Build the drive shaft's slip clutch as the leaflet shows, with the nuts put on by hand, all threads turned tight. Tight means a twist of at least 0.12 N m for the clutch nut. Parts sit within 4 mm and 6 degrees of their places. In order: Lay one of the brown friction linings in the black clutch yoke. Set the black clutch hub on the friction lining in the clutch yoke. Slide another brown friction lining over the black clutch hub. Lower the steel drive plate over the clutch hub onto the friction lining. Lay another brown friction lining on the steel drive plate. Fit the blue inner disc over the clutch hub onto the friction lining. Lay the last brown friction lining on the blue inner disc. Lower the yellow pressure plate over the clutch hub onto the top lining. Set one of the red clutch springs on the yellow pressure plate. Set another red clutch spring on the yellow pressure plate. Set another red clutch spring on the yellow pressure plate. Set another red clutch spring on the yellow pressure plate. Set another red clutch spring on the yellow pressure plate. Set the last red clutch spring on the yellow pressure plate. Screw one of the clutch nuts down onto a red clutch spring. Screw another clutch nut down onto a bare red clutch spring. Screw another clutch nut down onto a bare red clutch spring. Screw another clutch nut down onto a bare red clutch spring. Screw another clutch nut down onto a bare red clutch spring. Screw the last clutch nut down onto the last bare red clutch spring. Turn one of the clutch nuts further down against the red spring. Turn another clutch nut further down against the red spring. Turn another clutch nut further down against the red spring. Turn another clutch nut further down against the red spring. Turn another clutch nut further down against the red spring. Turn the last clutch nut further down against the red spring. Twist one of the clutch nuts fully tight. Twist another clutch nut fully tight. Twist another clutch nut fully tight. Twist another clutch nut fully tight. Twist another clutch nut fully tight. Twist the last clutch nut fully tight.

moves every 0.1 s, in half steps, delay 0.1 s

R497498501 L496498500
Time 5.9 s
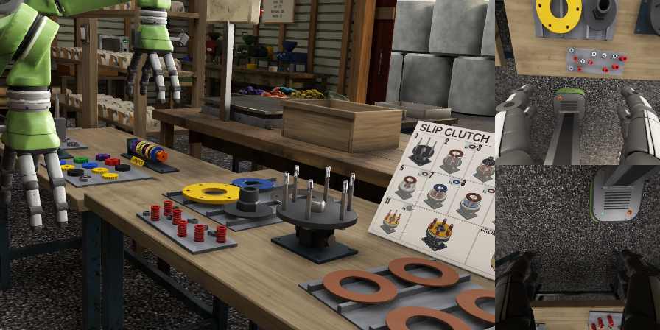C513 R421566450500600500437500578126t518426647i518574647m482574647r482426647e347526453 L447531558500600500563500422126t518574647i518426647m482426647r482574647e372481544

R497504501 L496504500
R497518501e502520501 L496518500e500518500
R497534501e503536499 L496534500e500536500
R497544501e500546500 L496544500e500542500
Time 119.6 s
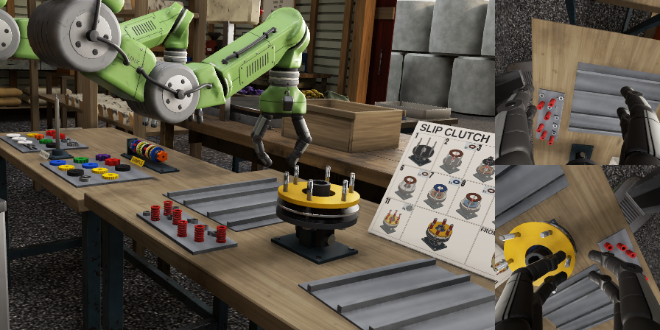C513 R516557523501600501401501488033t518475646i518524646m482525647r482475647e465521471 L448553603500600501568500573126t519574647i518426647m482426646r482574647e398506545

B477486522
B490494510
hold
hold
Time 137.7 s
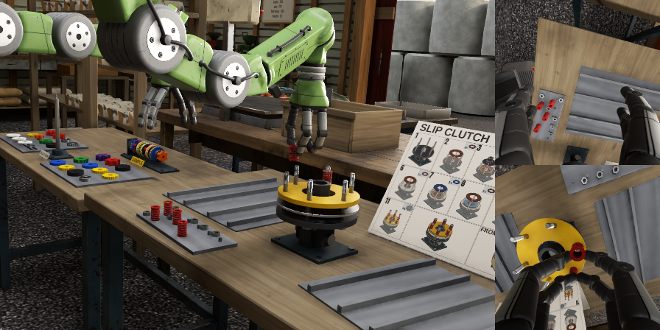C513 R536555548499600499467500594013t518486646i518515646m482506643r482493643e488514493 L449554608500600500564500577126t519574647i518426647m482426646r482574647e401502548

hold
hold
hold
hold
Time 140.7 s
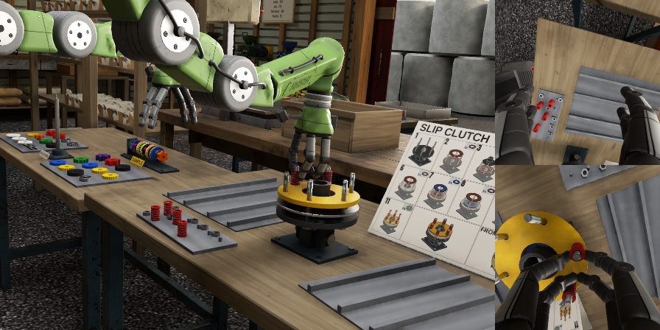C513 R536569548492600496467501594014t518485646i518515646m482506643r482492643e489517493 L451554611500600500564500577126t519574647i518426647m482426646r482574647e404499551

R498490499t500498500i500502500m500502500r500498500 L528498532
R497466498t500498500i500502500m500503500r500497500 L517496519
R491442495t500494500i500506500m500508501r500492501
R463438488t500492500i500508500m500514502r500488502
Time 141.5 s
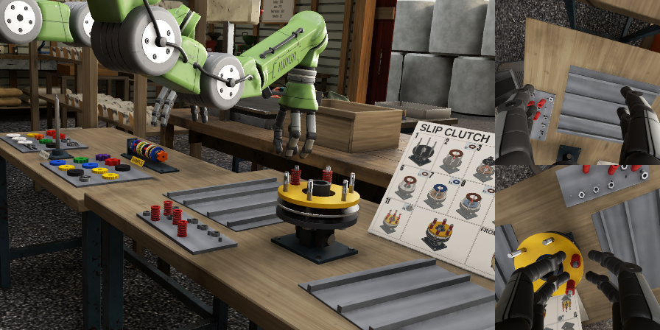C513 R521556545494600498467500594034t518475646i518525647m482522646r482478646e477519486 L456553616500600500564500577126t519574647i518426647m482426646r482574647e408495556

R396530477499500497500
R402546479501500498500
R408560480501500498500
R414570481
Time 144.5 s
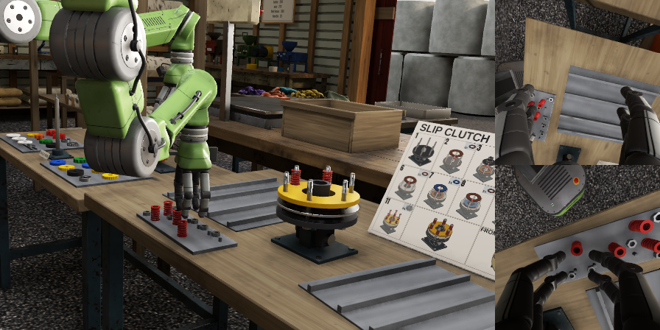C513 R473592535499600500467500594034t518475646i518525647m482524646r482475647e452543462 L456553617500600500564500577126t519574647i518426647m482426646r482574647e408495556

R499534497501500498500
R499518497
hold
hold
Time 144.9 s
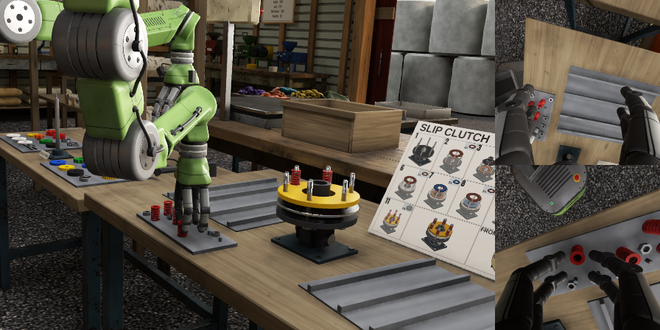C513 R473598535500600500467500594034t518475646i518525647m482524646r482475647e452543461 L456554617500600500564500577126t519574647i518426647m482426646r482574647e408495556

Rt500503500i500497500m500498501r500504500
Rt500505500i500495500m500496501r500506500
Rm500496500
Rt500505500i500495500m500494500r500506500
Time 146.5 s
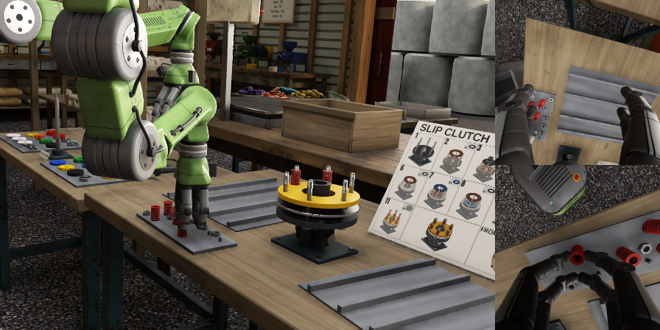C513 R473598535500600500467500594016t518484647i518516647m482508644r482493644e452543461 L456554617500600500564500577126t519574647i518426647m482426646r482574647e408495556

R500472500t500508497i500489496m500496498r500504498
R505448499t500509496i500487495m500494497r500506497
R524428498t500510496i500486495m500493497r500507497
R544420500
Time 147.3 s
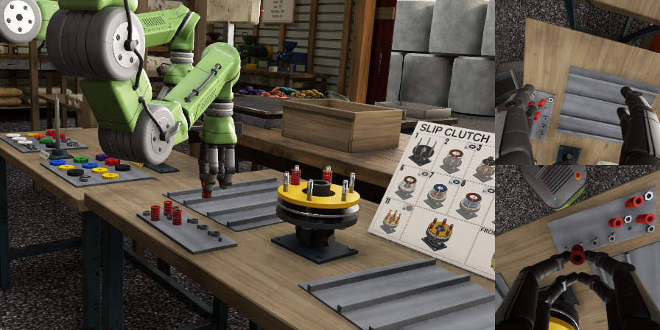C513 R490571536500600501467499594015t518485646i518516646m482507643r482494643e458535470 L456554617500600500564500577126t519574647i518426647m482426646r482574647e408495556

R576430500
R577434498
R584444497
R592458500
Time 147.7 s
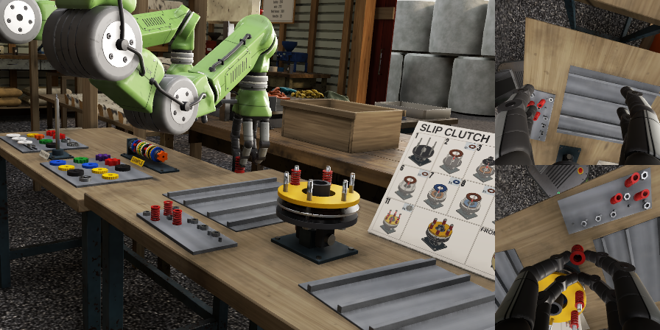C513 R508558536500600500467500594015t518485646i518516646m482507643r482494643e467523476 L456553617500600500564500577126t519574647i518426647m482426646r482574647e408495556

R598476501
R601488500
R602494498
R602498498
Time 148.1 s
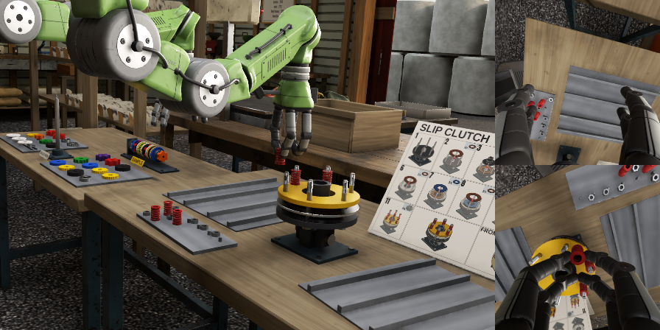C513 R530555537499600500467500594015t518485646i518516646m482507643r482494643e480518483 L456554617500600500564500577126t519574647i518426647m482426646r482574647e408495556

R601498500
R599496499
R599496499
R598498501
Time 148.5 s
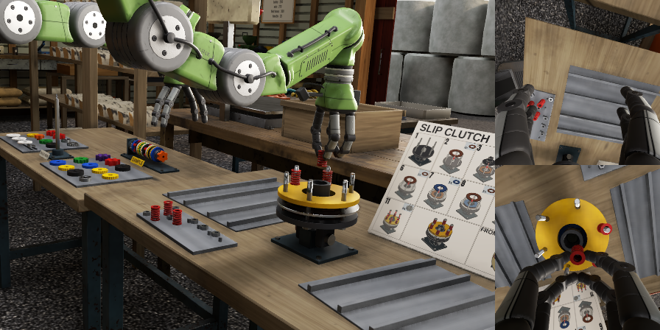C513 R552555537499600500467500594015t518485646i518516646m482507643r482494643e496512489 L456553617500600500564500577126t519574647i518426647m482426646r482574647e408495556

R582498501
R560498500
R528496500
R504496500
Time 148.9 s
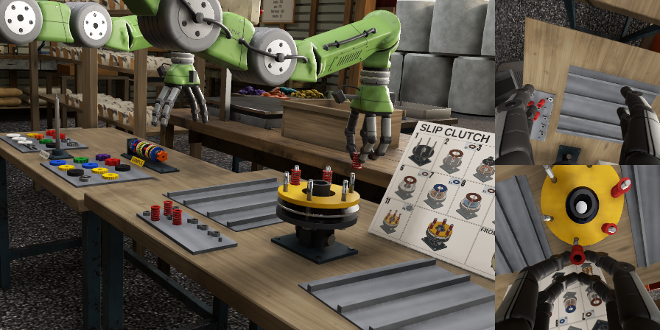C513 R567555537499600500467500594015t518485646i518516646m482507643r482494643e505504491 L457554617500600500564500577126t519574647i518426647m482426646r482574647e408496556

Re498462503
Re498462503
hold
Re500458504
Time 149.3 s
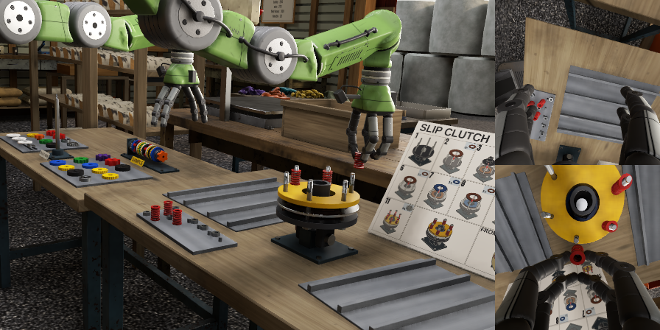C513 R566555537500600500467500594015t518485646i518516646m482507643r482494643e505505491 L456553617500600500564500577126t519574647i518426647m482426646r482574647e408495556

Re501458503
Re501458503
Re501458503
Re501458503
R495496497
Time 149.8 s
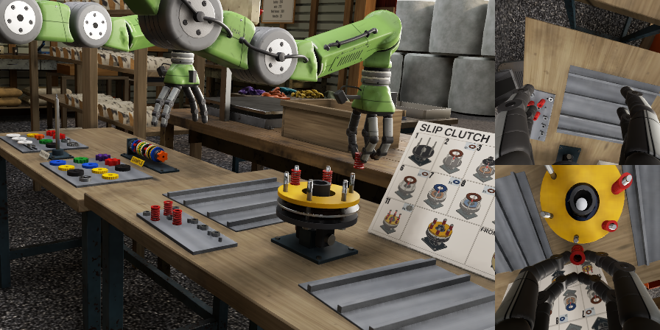C513 R566555537500600500467500594015t518485646i518516646m482507643r482494643e505505491 L456554617500600500564500577126t519574647i518426647m482426646r482574647e408495556

R494496499
hold
Re500458504
hold
Re501458503
hold
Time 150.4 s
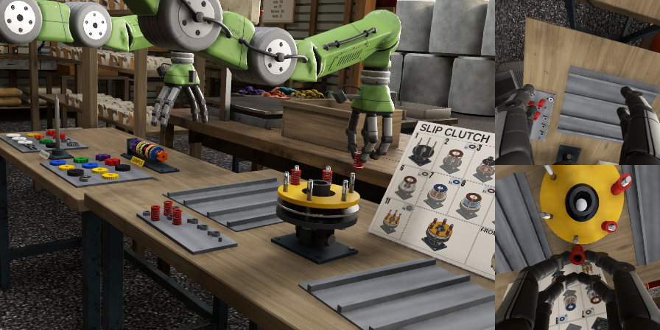C513 R566555537500600500467500594015t518485646i518516646m482507643r482494643e505505491 L456554617500600500564500577126t519574647i518426647m482426646r482574647e408495556

hold
R488498493
R481500489
R481500489497498501500
R486500492
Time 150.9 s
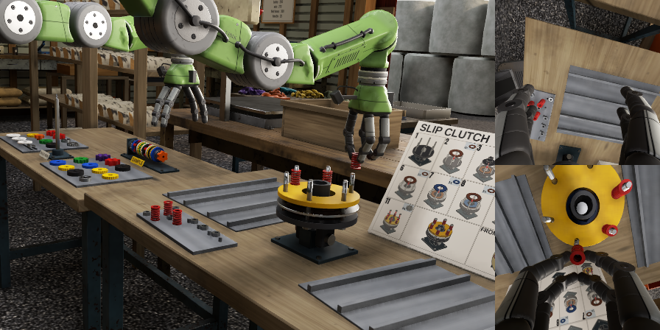C513 R564555536500600500467500594015t518485646i518516646m482507643r482494643e503507490 L456554617500600500564500577126t519574647i518426647m482426646r482574647e408495556

R491502495
R495508497
R497516498
R497524498
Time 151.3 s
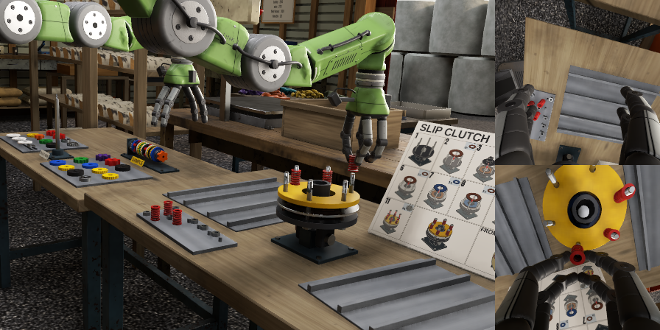C513 R563557535500600499466501594015t518485646i518516646m482507643r482494643e502508490 L456554617500600500564500577126t519574647i518426647m482426646r482574647e408495556

R497534498
R497542498
R497540498
R497530498
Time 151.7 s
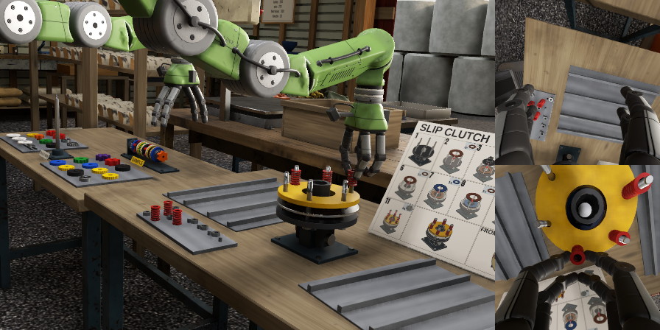C513 R563566535499600499466501594015t518485646i518516646m482507643r482494643e502511489 L456553617500600500564500577126t519574647i518426647m482426646r482574647e408495556

R497514498
hold
hold
Rt500507498i500489497m500496499r500504499 L474498513
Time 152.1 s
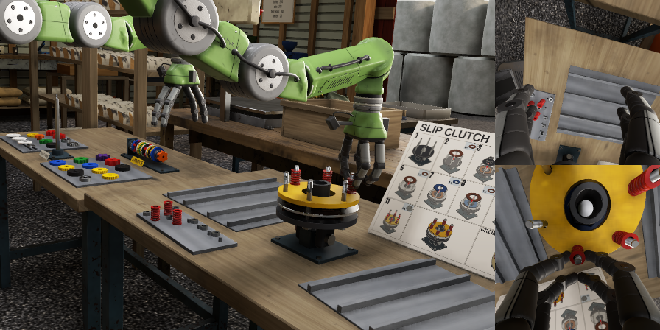C513 R563568535500600499466501594015t518485646i518516646m482507643r482494643e501512489 L456554617500600500564500577126t519574647i518426647m482426646r482574647e408495556

R497496498t500502500i500496499m500499500r500501500 L449500529
R497494498t500499500i500501500m500501500r500499500 L426500541
R496488500t500499500 L414498550
R496466500t500498499i500502499m500502499r500498499 L409498552
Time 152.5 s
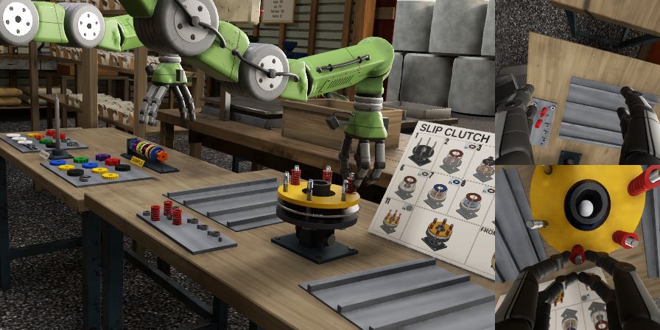C513 R563568535500600499466501594019t518483647i518518647m482508644r482493644e501511489 L443554625500600500564500577126t519574647i518426647m482426646r482574647e401496559

R491444500t500498500i500502500m500503500r500497500 L412500549
R463442504t500494500i500505500m500508501r500492501 L425500543500500500500
R430454511t500493500i500507500m500513502r500486502 L443498532
R408474517500502500500i500505500m500512502r500486502 L468498516
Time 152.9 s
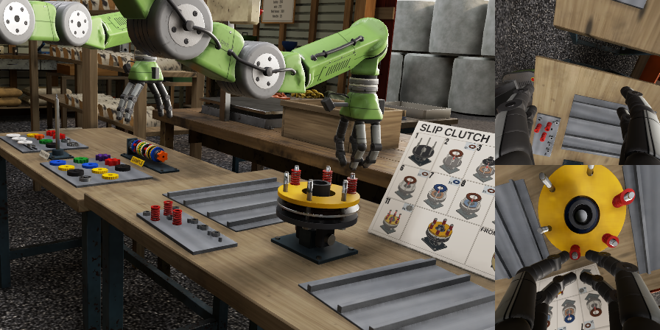C513 R556557537500600500466500594028t518478647i518522647m482515644r482486644e497512489 L427554634500600499564500577126t519574647i518426647m482426646r482574647e394495564

R397492520m500509502r500490502
R391502521m500505501r500494501 L498498496
R393504522m500503501r500497501
R394504520
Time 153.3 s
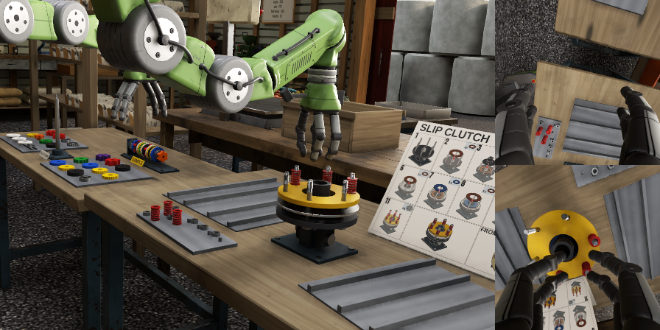C513 R534556541501600500467500595033t518475646i518525647m482523646r482476646e484519487 L425554635500600500564500577126t519574647i518426647m482426646r482574647e393495565

R392506519
R394510520m500501500
R394516520
R400528519
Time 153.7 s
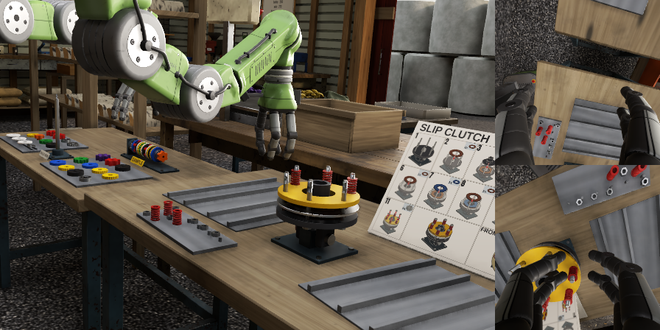C513 R511558546501600500467501594033t518475646i518525647m482525646r482475647e471523485 L425554635500600500564500577126t519574647i518426647m482426646r482574647e393495565

R404542519502500501500
R410552516
R415558516
R415562516
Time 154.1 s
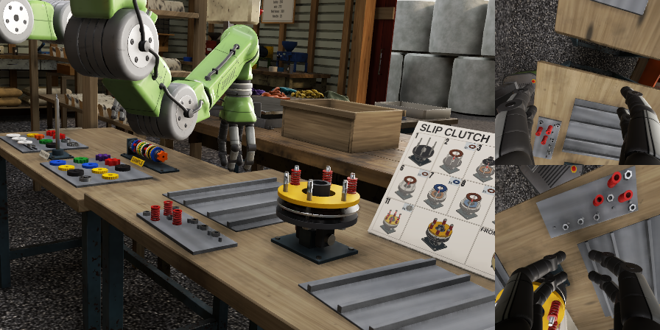C513 R491569550501600500467500595033t518475646i518525647m482525646r482475647e462532482 L425554635500600500564500577126t519574647i518426647m482426646r482574647e393495565

R416562514
R418560515
R420558515
R438552511
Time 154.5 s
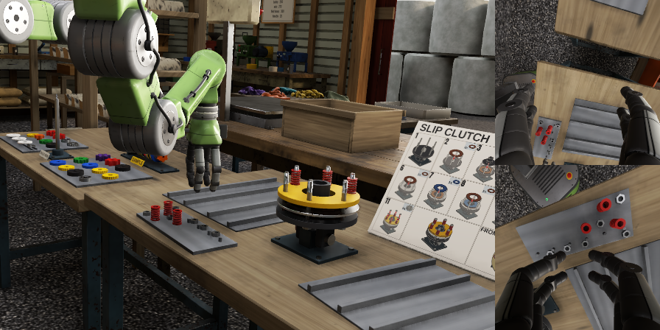C513 R473583554501600500467501594033t518475646i518525647m482525646r482475647e456538480 L425554635500600500564500577126t519574647i518426647m482426646r482574647e393495565

R458544506
R480524503
hold
hold
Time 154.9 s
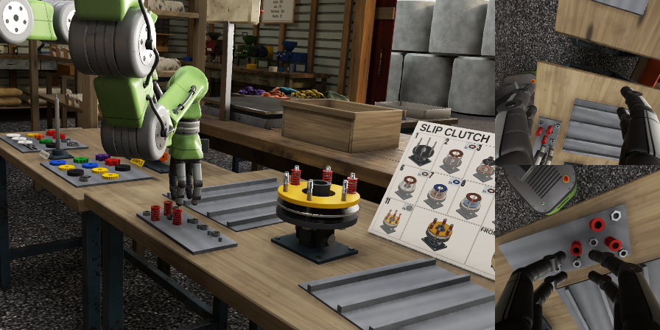C513 R467589555501600500467500594033t518475646i518525647m482525646r482475647e454539479 L425554635500600500564500577126t519574647i518426647m482426646r482574647e393495565

hold
hold
R499498497
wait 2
R502500497
R504500498 L500496496
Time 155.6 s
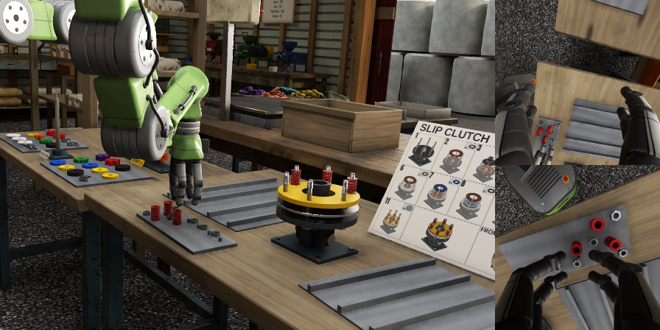C513 R467589555500600500467500594033t518475646i518525647m482525646r482475647e454539479 L425554635500600500564500577126t519574647i518426647m482426646r482574647e393495565

R504500498
L500498496
hold
hold
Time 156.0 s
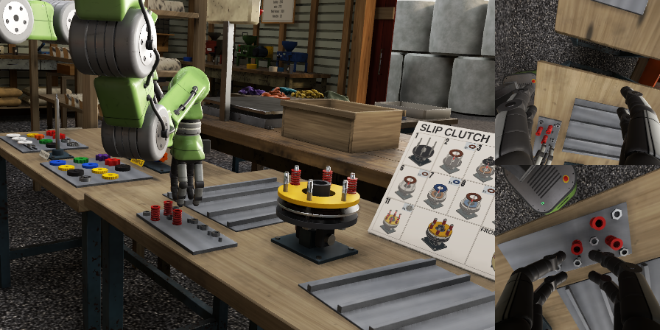C513 R468589555500600500467500594033t518475646i518525647m482525646r482475647e454539479 L426554635500600500564500577126t519574647i518426647m482426646r482574647e393495564

R499518497
R499538497
R502542497
R502532497
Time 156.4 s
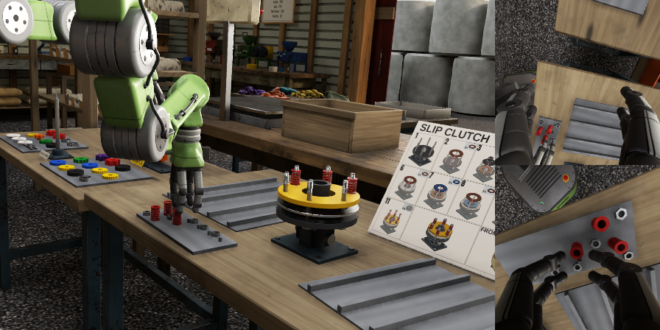C513 R468596555500600500467500595033t518475646i518525647m482525646r482475647e454540478 L426554635500600500564500577126t519574647i518426647m482426646r482574647e393495564

R500518496
R499504497
R499498497500500500500
hold
hold
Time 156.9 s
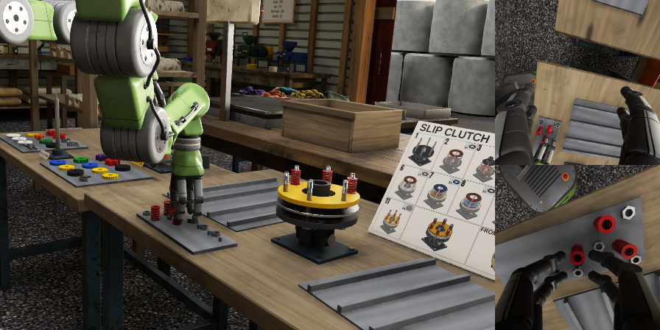C513 R468598554500600500467500595033t518475646i518525647m482525646r482475647e454540478 L426554635500600500564500577126t519574647i518426647m482426646r482574647e393495564

Rt500502500i500497500m500498500r500503500
Rt500504500i500495500m500496500r500505500
R501498498t500504500i500495500m500496500
Rt500504500i500495500m500496500r500505500
Rt500504500i500495500m500496500r500505500
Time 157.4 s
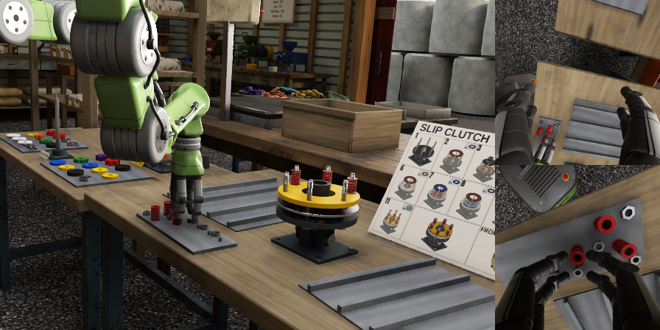C513 R468598554500600500467500595024t518480646i518520647m482521646r482480647e454540478 L426554635500600500564500577126t519574647i518426647m482426646r482574647e393495564

Rt500504500m500496500
Rt500501500i500498500m500499500r500501500
Rt500509496i500485494m500486495r500514494
Rt500518492i500472486m500475488r500526487
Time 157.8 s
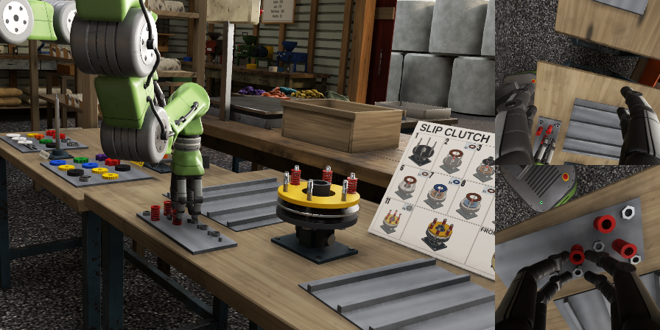C513 R468598554500600500467500595018t518482646i518517647m482516646r482485646e454540478 L426554635500600500564500577126t519574647i518426647m482426646r482574647e393495564

Rt500520490i500470484m500473486r500527485
Rt500520492i500472487m500483492r500517492
Rt500513495i500481492m500492497r500507497
Rt500506498i500491497m500501501r500498502
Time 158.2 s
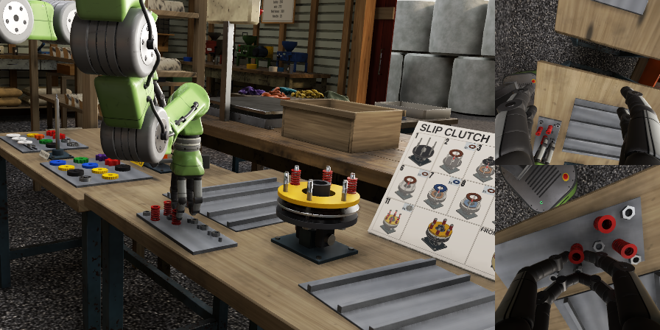C513 R468598554500600500467500595015t518484646i518515646m482507642r482496642e454540478 L426554635500600500564500577126t519574647i518426647m482426646r482574647e393495564

R501494498t500505499i500492498m500503502r500497502
R502470497i500493498r500497502
R507442495t500505498i500493498m500502501r500498501
R529426486
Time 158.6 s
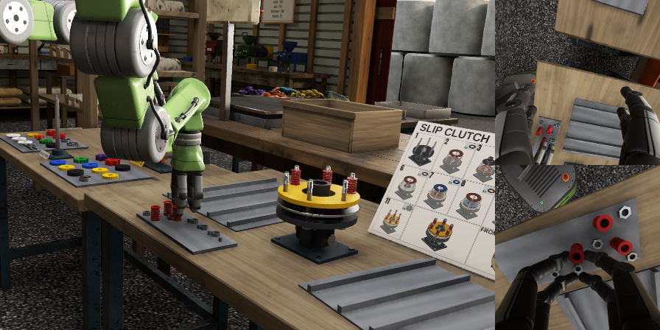C513 R469592554500600500467500595017t518483646i518516646m482509644r482492644e454539478 L426554635500600500564500577126t519574647i518426647m482426646r482574647e393495565

R554422478t500506498i500491497m500500499r500501500
R572424470t500507497i500490496m500498499r500502499
R581430468t500508498i500489496m500497499r500503499
R583432467t500509497i500488495m500497499r500503498
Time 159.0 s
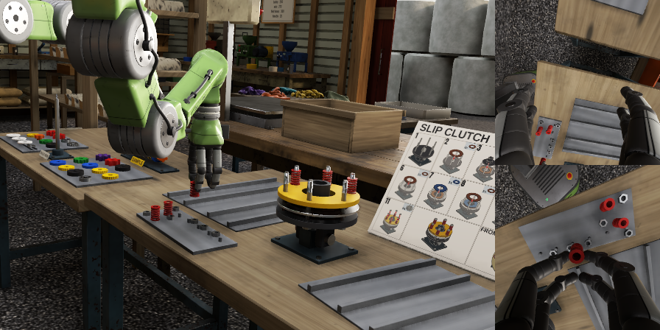C513 R483576549500600501467499595016t518483646i518516646m482508643r482493643e459537479 L426554635500600500564500577126t519574647i518426647m482426646r482574647e393495565

R583434467i500487495m500496499r500504498
R583434467
R584434465m500497499r500503499
R588444463
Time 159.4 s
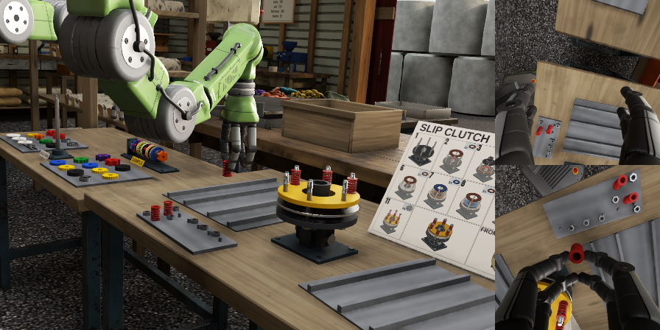C513 R501562543500600500467500595016t518483646i518515646m482507643r482494643e466527479 L426554635500600500564500577126t519574647i518426647m482426646r482574647e393495565

R592456463t501506498i500491497m500502501r500499501
R598470461500500500500t501507497i500490496m500501500r500501500
R598484461t500504498i500494498m500504501r500496501
R583494467
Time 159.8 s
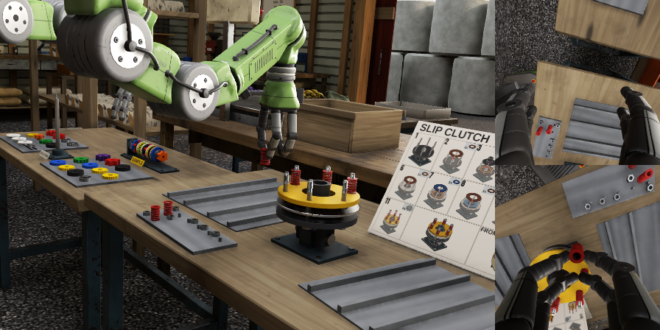C513 R522555535499600500467499594016t519483646i518516646m482509644r482493643e475520480 L426554635500600500564500577126t519574647i518426647m482426646r482574647e393495565

R563498474t500505498i500493497m500501500r500498500
R532498484t500507498i500491497m500499500r500501500
R508496493t500504499i500495499m500502501r500499501
Rm500502501
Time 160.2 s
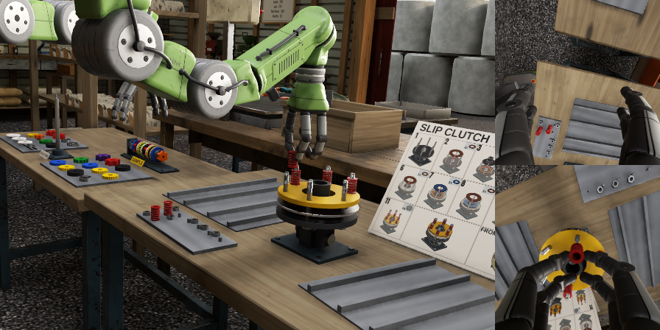C513 R531555532499600500467500594017t518483646i518516646m482510644r482491644e480519480 L426554635500600500564500577126t519574647i518426647m482426646r482574647e393495564

hold
Ri500494498
hold
hold
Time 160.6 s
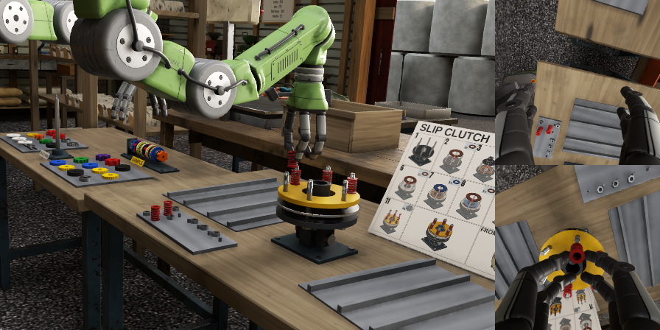C513 R531555532500600500467500594017t518483646i518516647m482512645r482490645e480519480 L426554635500600500564500577126t519574647i518426647m482426646r482574647e393495564

R490500497
R482500495
R482502495
R487500495
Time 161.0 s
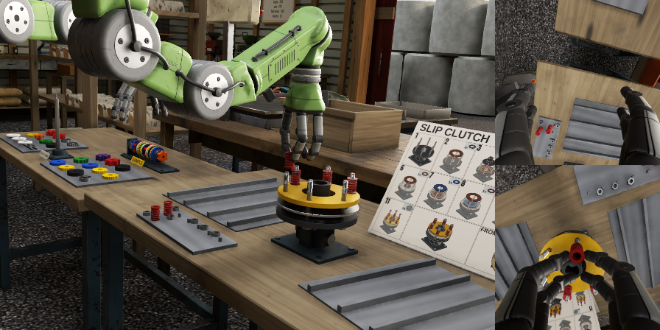C513 R529556531500600500467500594017t518483646i518516647m482512645r482490645e478520479 L426554635500600500564500577126t519574647i518426647m482426646r482574647e393495564

R493504496
R498508496
R499514497
R499522497
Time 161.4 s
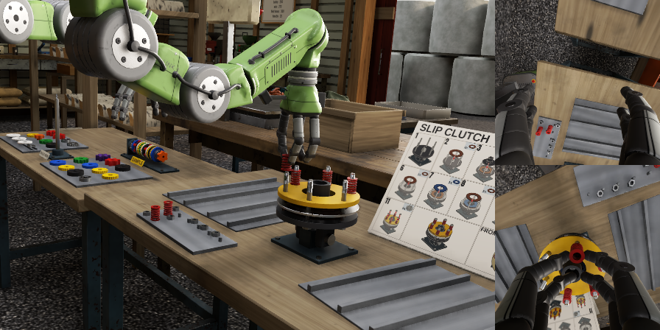C513 R528558531500600500467500594017t518483646i518516647m482512645r482490645e477522479 L426554635500600500564500577126t519574647i518426647m482426646r482574647e393495564

R498536499
R498546499
R499540497
R499530497 L499498497
